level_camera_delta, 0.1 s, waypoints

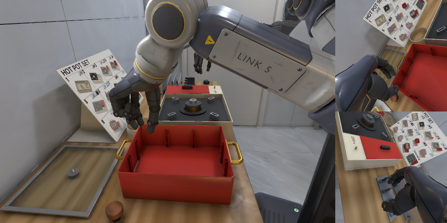R 180 273 1058, -1 100 0, -80 0 -60, 46, tips 15 16 124, 24 77 125, 6 78 125, -10 40 66, -22 39 60. L -62 207 372, 0 100 0, 75 0 -66, 24, tips 15 -27 124, 24 -66 125, 7 -66 125, -10 -40 66, -21 -39 60. Base. Camera 399, -2 43 90, 100 5 0

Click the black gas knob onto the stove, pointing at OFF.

R527507598500500500501t500500500i500500500m500500500r500500500l500500500 L500500500500502500501t500501500i500501500m500500500r500500500l500500500 B500500500
